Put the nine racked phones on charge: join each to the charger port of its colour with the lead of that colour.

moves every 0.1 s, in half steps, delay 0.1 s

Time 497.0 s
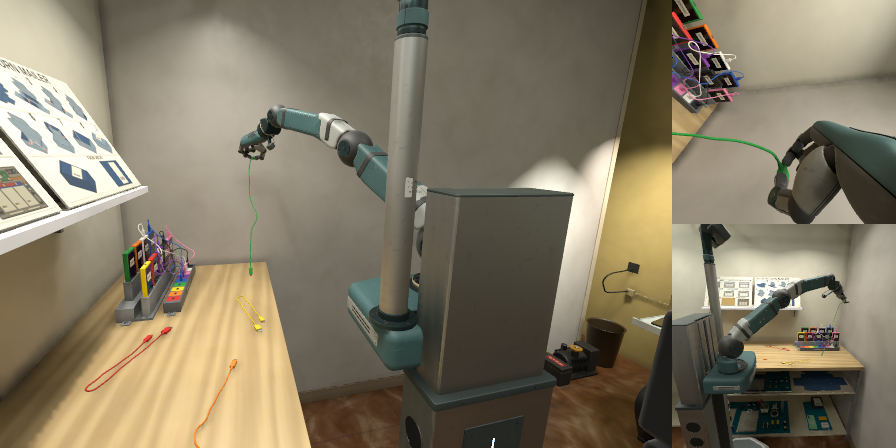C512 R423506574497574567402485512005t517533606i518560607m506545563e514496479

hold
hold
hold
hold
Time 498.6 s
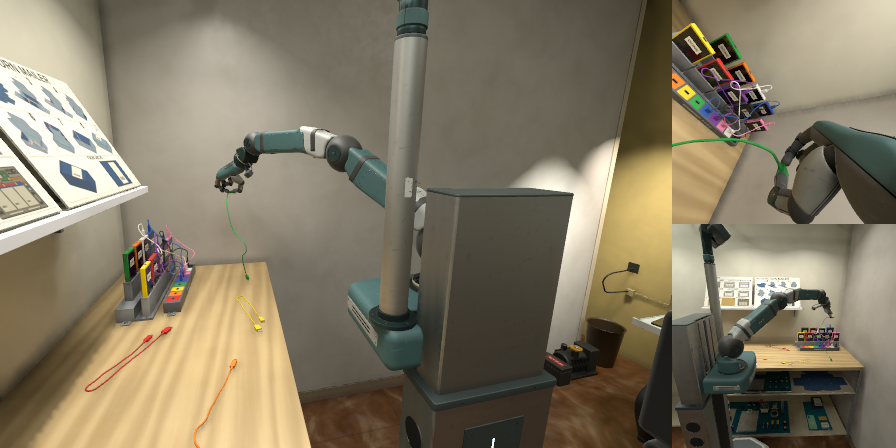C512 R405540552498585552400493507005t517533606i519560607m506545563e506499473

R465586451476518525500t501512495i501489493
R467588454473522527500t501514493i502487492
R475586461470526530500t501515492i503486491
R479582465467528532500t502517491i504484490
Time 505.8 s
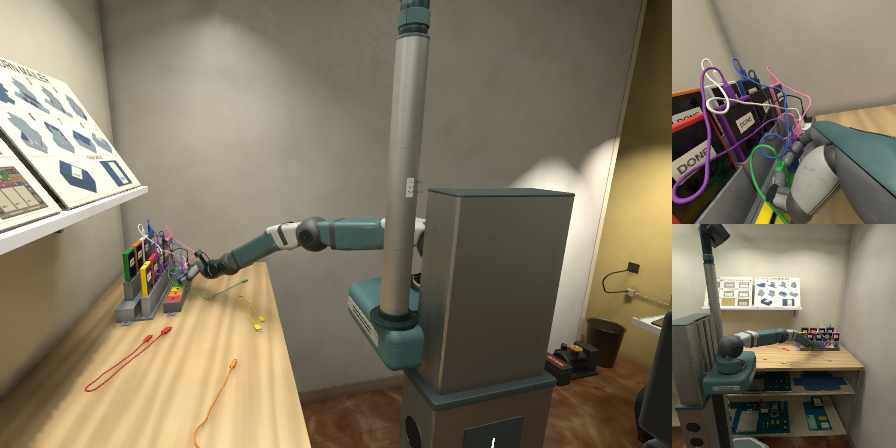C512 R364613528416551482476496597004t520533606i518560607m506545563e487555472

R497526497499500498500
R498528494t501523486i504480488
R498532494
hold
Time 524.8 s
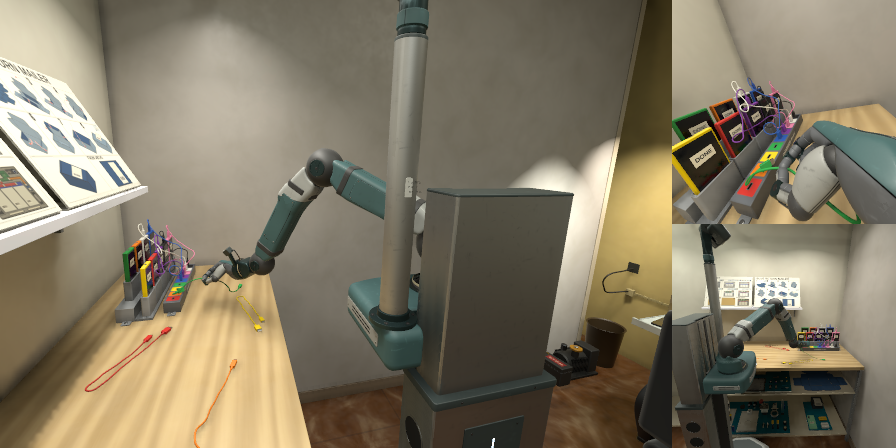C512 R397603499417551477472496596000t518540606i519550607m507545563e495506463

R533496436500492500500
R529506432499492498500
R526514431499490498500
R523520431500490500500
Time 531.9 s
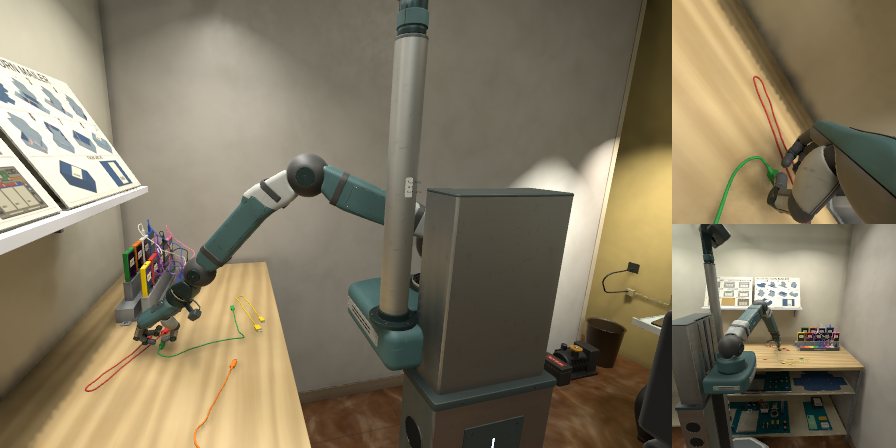C512 R389623444493597525403499475002t517534606i518559608m506544574e485513437

Rt501502499i501495498m500500497
R504506502i501496498
R507504502m500500497
R510504502t500499502i499503501m500500502
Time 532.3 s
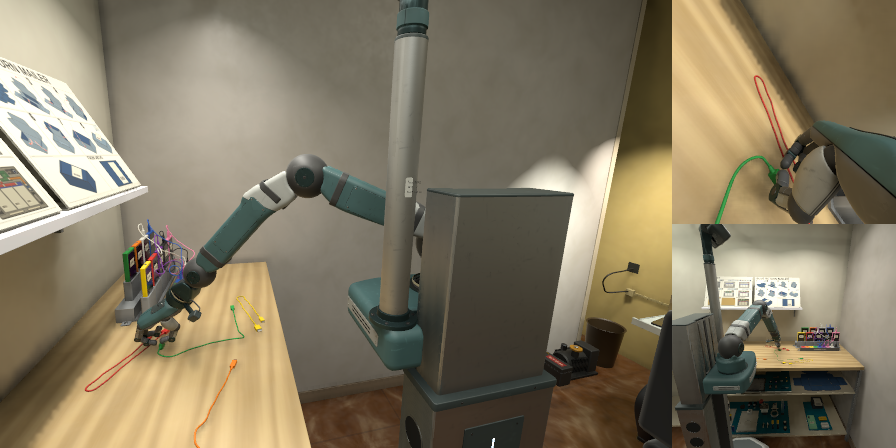C512 R389624444493597525403499475000t517536604i519555606m506543572e485513437

R510504502t500498503i499504502
R510506502t500497504
R507510502m500500502
R505512503t501496505m500500501
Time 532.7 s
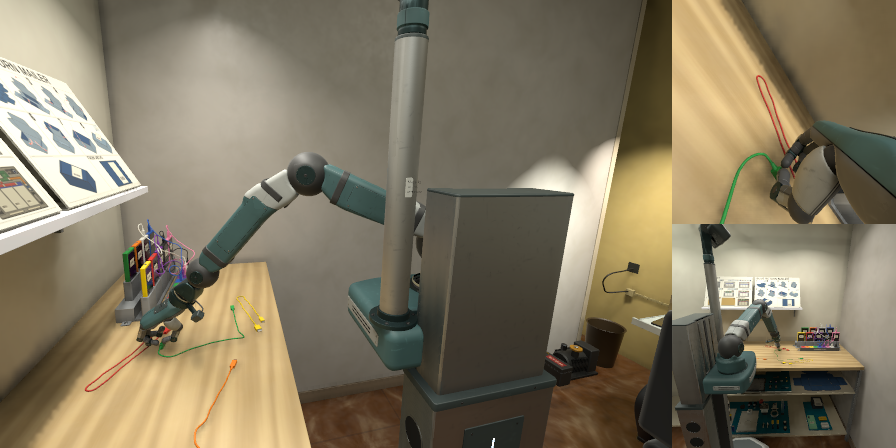C512 R391624444493597525403499475000t517538604i518558608m506543573e485512437

R505514503t501495505
R508514506t501495505
R508512509500502500500t500498503
R508510506
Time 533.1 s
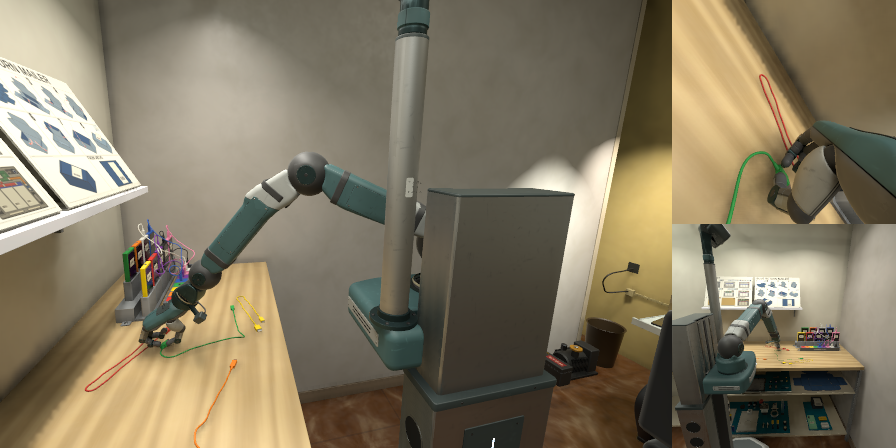C512 R392625444493596525403499475004t518532608i518559607m506543574e485511437

Rt500503498
R503512503
Rt500502497
R503512503t500504497i500500501m500500499
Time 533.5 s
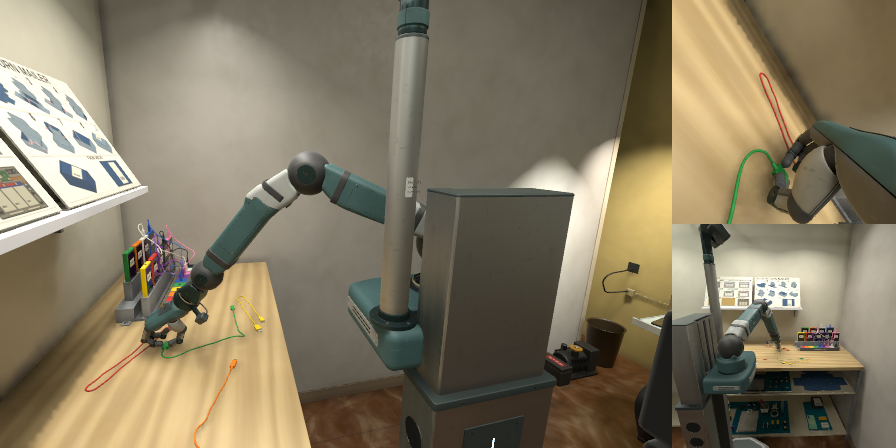C512 R393625445492597525403498476003t518533608i519558606m506543574e485511437

Rt500506496i500498500m500500497
hold
Rm500500497
Rm500500497
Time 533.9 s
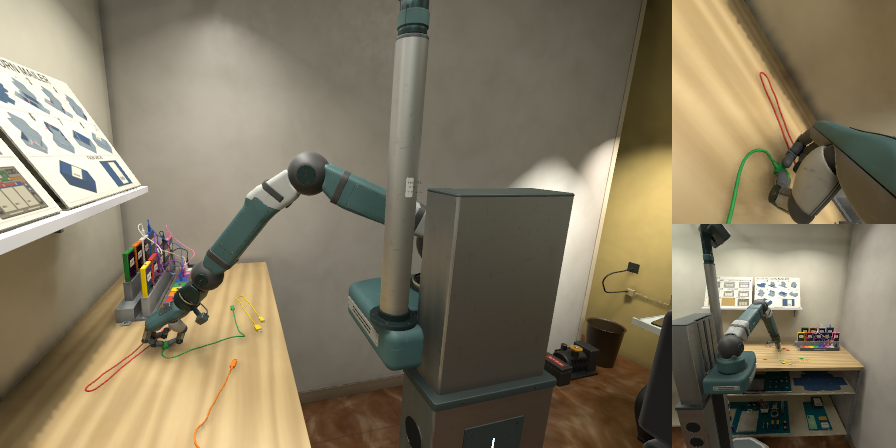C512 R393626445492597525403498476000t517535606i519556604m506543571e485511437

R501512502t501504499i500500502
R501514502t501500500i499503503m500500501
Rt501497501i499506504m500499503
Rt500496501m500500505
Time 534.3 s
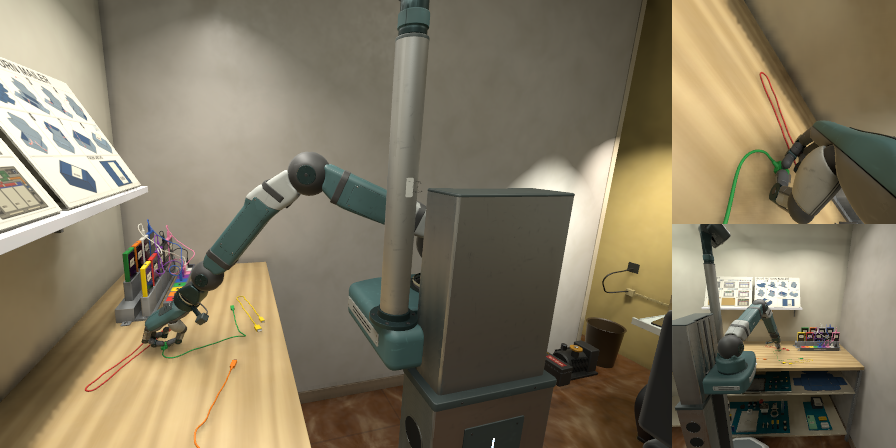C512 R393626445492597525403498476000t518536605i519555604m506543571e485512437

R503514503t500496501i498508505m500500502
Rt500498501i498508506m500501502
Ri498508506
Ri498508506
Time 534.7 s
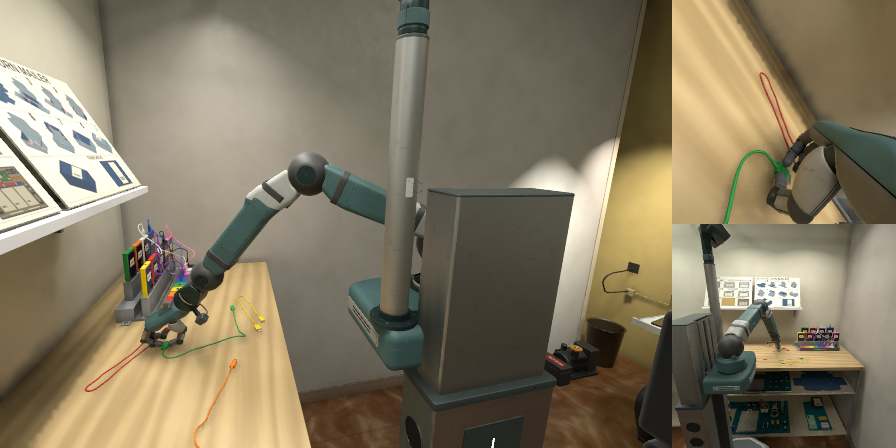C512 R392626445492597525403498476004t518532607i519559605m506544574e485512437

Ri498508507
R497502500500500500500i498508507
R497502500i498509507
hold
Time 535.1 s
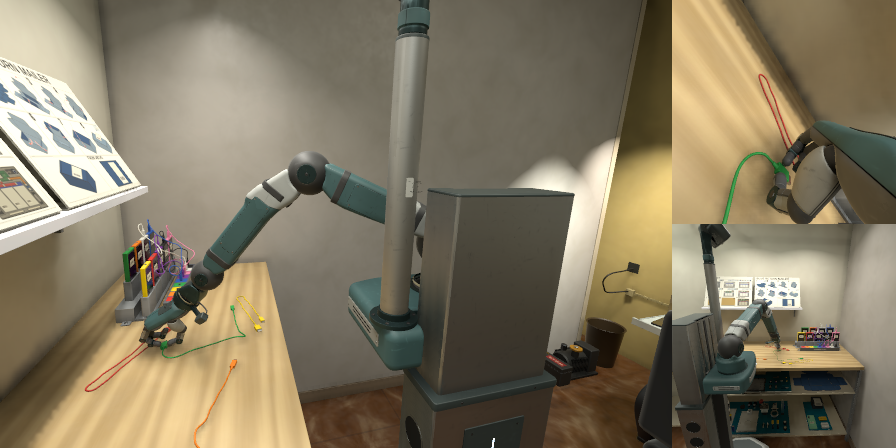C512 R392625444492597524403498476006t518532607i517564609m506544574e485511437

Ri500498499
Ri501495497
Ri501494497
hold
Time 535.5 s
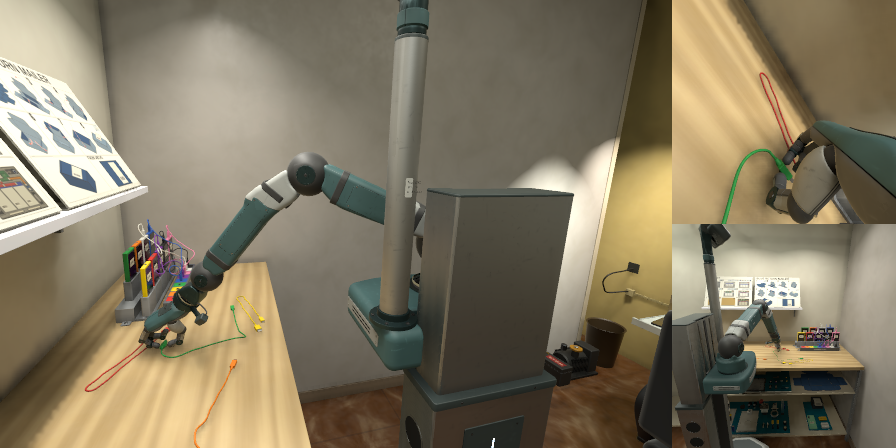C512 R392626444492597525403498476006t518532607i518563609m506544574e485512437

Rt499499500i500499499
R503504503t500499500i500500499
R505510503500500497500
R504510502
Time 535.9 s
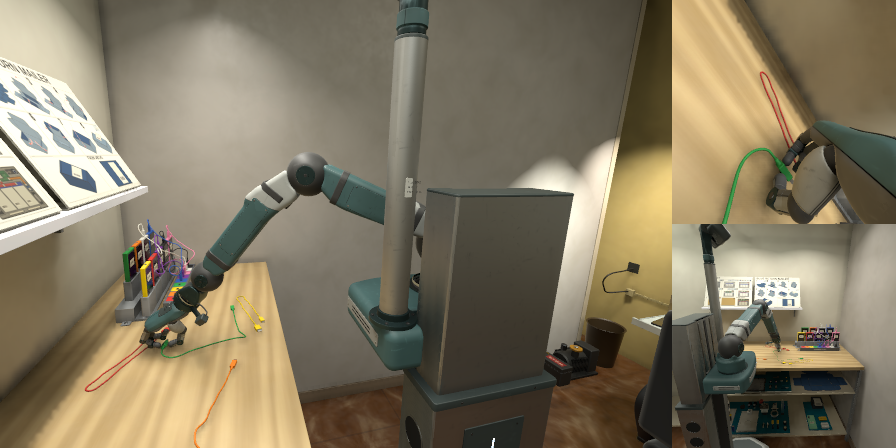C512 R393627445493597525403499476007t518531607i518562608m506544574e485512438

hold
hold
Rt500505500i501495500
hold
hold
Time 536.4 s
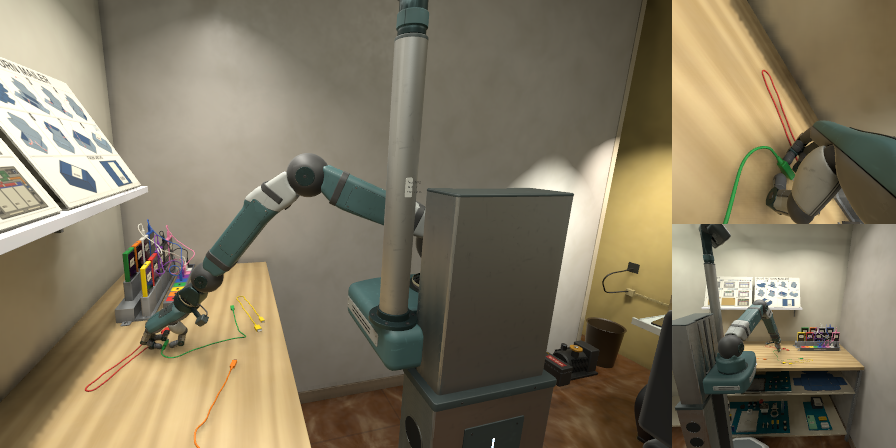C512 R393627445493597525403499476006t518532607i518562608m506544574e485512438

Rt500499500i499500500
Rt500499499i500499499m500500499
Rt500501498i500497498m500500497
hold
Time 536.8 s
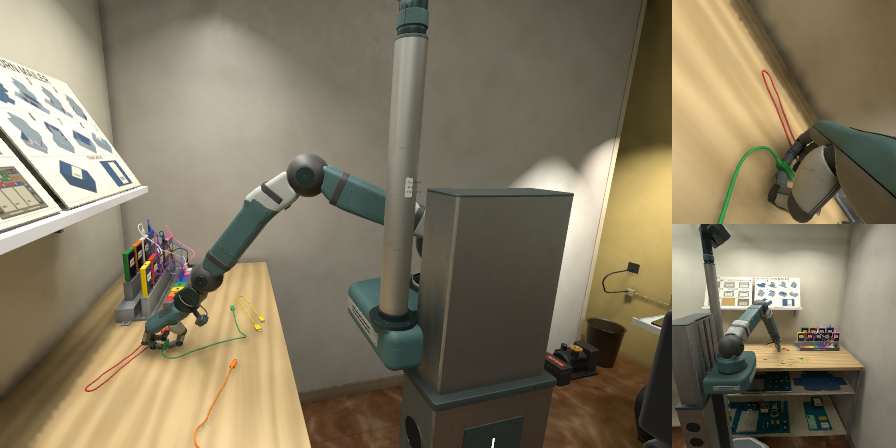C512 R393627445493597525403499476002t518535606i518559607m506544574e485512438

Rt500503499i500496499m500500497
Rm500500497
Rm500500497
Rt500503499m500500497
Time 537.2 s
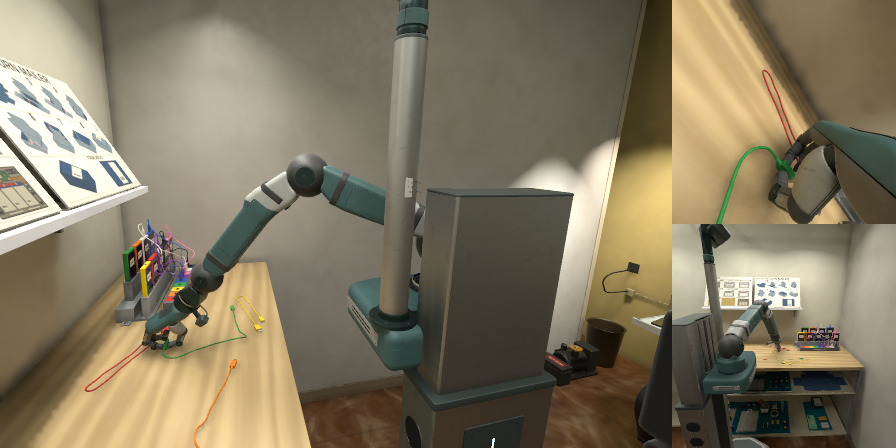C512 R393627445493597525403499476000t518536605i519557607m506544570e485512438

R501502502i500497499m500500497
Rm500500497
Ri501496499m500500497
R500488500t501506498i501493497
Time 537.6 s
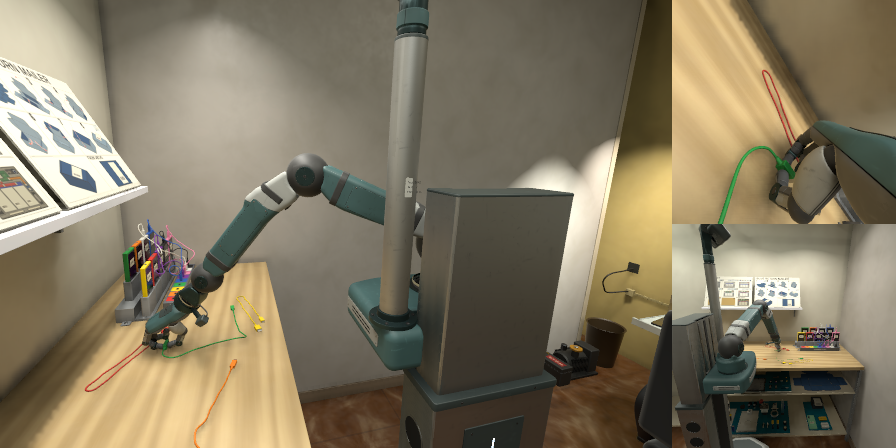C512 R393627445493597525403499476000t518536605i519557607m506544567e485512438

R500468500t501509496i502491495m500501498
R502444499t501507497i501493496m500501498
R506428498502498499500t501504499i501495498
R516418494501498494500
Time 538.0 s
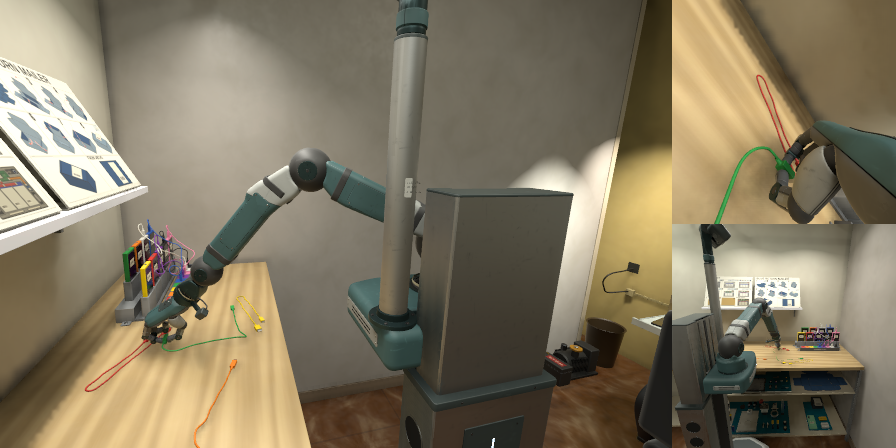C512 R393621445493597525403499476000t518536605i519557607m506545564e487508437

R526410491500500490500
R535408489498500488500i501495497
R539404488500498487500t501506497i501494496
R541404487500498487500t501507497i502493496
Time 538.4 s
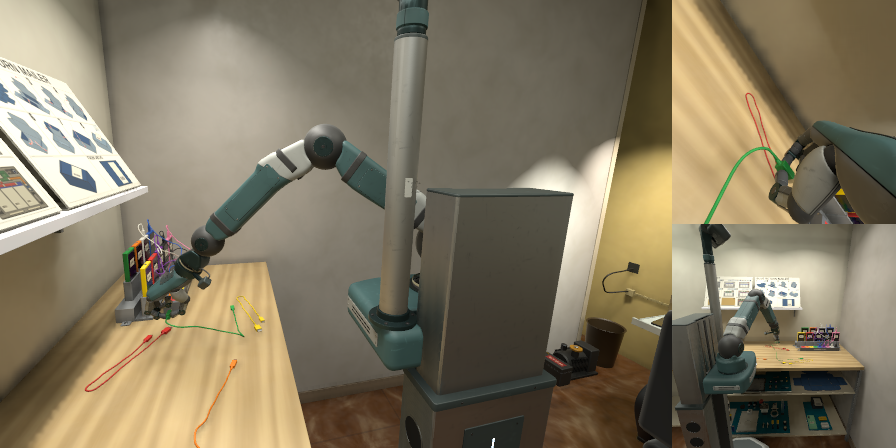C512 R400600443499597524403506474000t518536606i519556608m506545563e499491436

R538406486500498487500t501508496i502492495
R534408485498498488500t501509495i502491494
R532410482500498490500t501509495i501490494
R527410480500496490500
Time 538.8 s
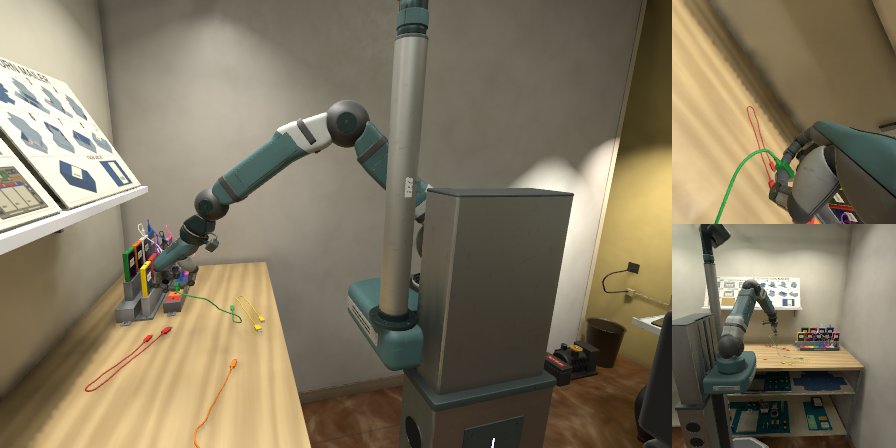C512 R408580439506597524405513473000t518537606i520556608m506545563e510481434

R525412480500496490500t501510496
R521416478499496493500
R518416477501496494500
R519416476501496494500t501507497i500491495
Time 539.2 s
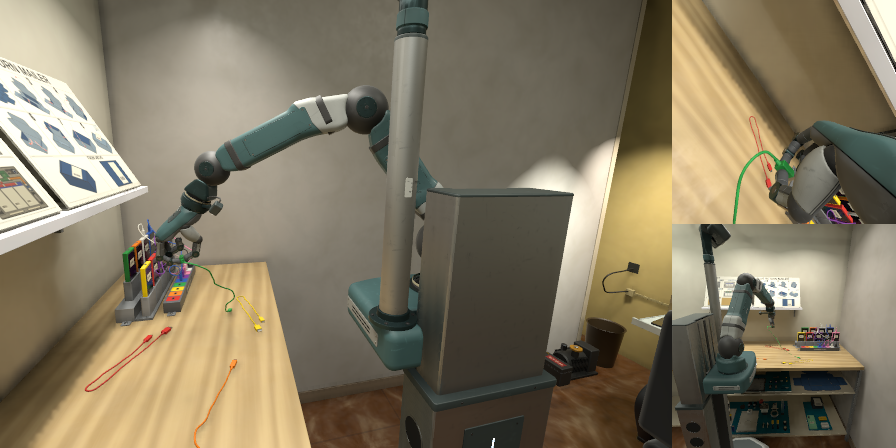C512 R413561435511596524406518470000t518537606i521556608m506545563e518475432

R519416476501496494500t501504498i499494496m500500499
R518418477501496494500t501503498
R518420477501496494500t501505498
R518418477501496494500t501504498i501495497
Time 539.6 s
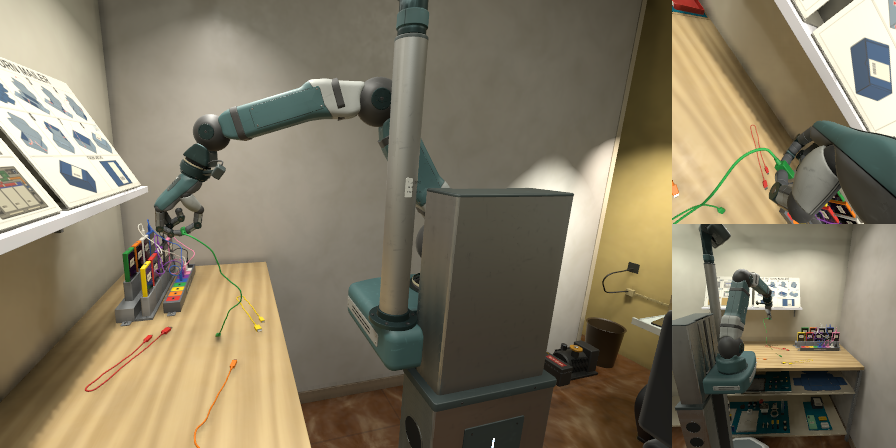C512 R417543430513596525408522466000t518536606i519556608m506545562e523472431

R519418476501496494500i501495497
R519418479501496494500t501505498
R519418479501496494500t501506498i501493496
R519424479501496494500t501507497
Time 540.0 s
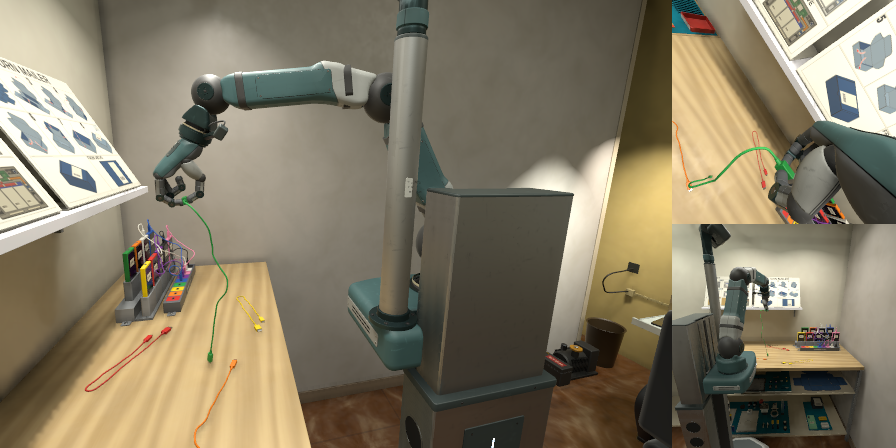C512 R421527426516595525410525464000t518536606i519556608m506545562e526471430

R516430482499496496500t501505498i501494497
R514444486500498497500t501504498i501495497
R509458490500498497500
R505474493
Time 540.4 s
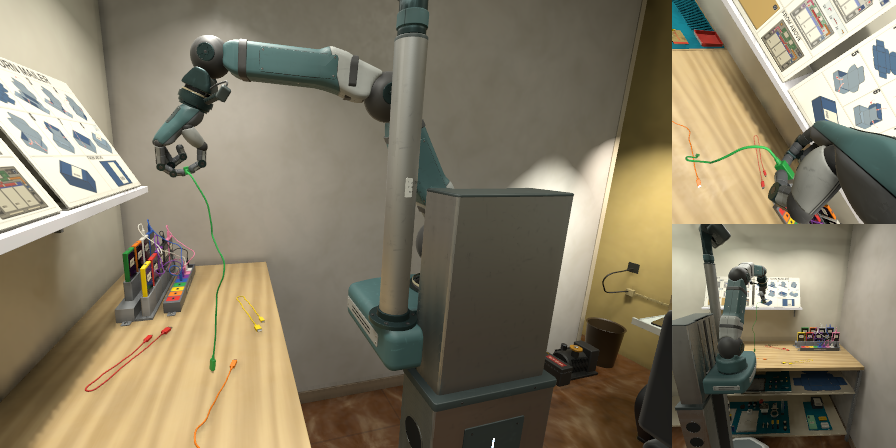C512 R424512422518595526412527461000t519536606i519556608m506545562e526471429

R502490496
hold
hold
hold
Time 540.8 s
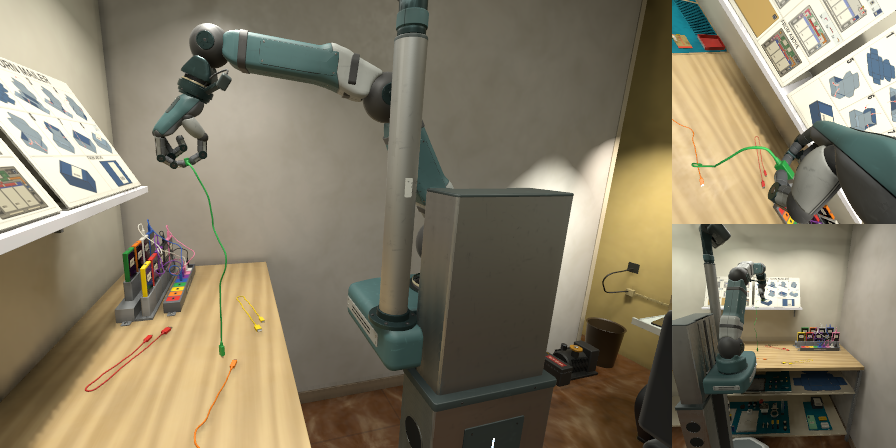C512 R425509421518595526412528461000t519536606i519556608m506545562e526471429

hold
hold
hold
hold
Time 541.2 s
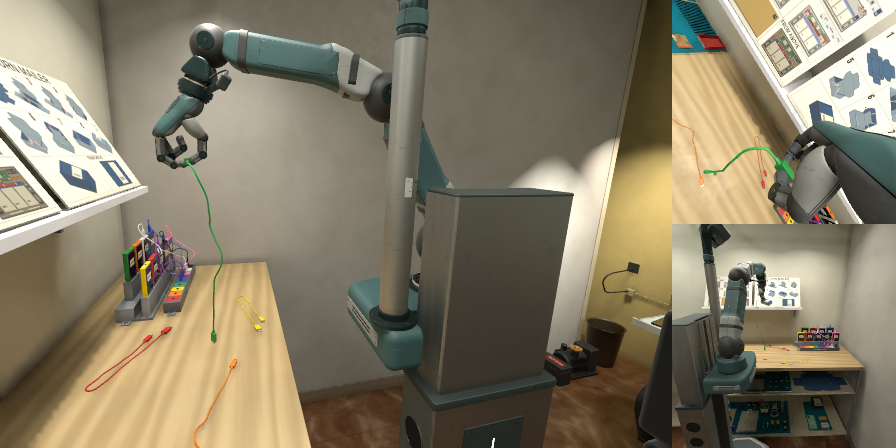C512 R425509421519595526412528461000t519536606i519556608m506545562e526471429

hold
hold
R488506517500504500500
R474514535500508503500
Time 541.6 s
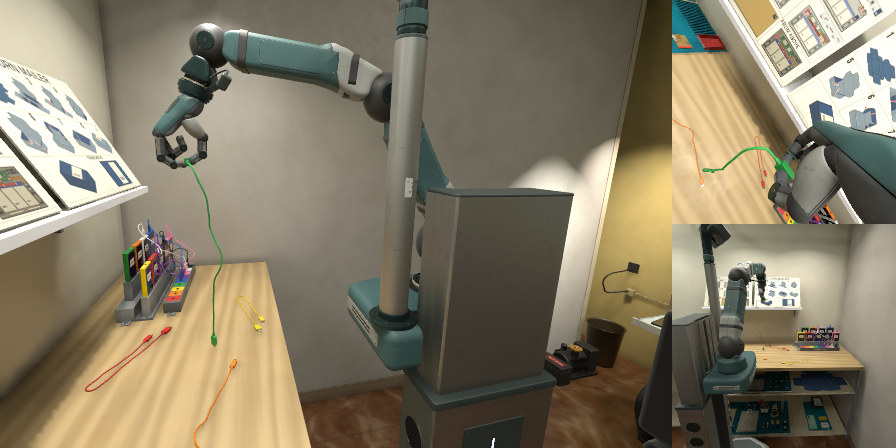C512 R425509421519595526412528461000t519536606i519556608m506545562e526471429

R461524550500510503500
R459532563501512504500
R461548572501512507500
R466564575501512507500i500494496
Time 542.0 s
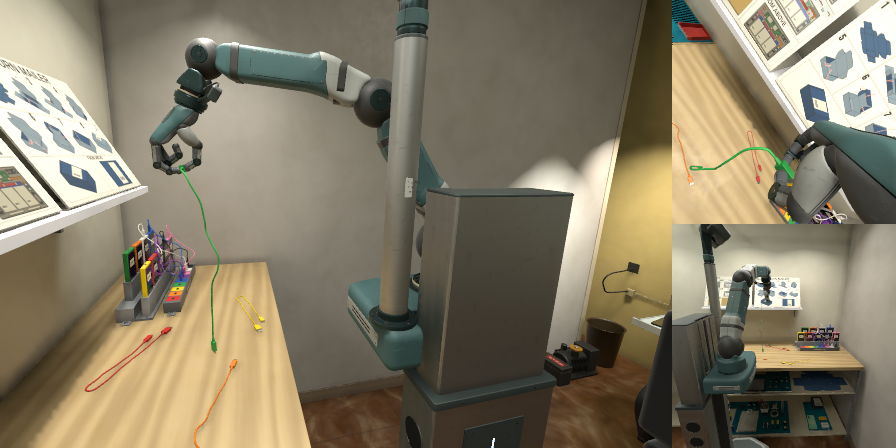C512 R417515433518595524409525468000t519536606i519556608m506545562e519475432

R473574574502510506500t500506498i501493496
R478580573504508507500t500507497i501493495
R481582571504506507500t501508497i502492495
R482582569504506507500t501509496i502491494
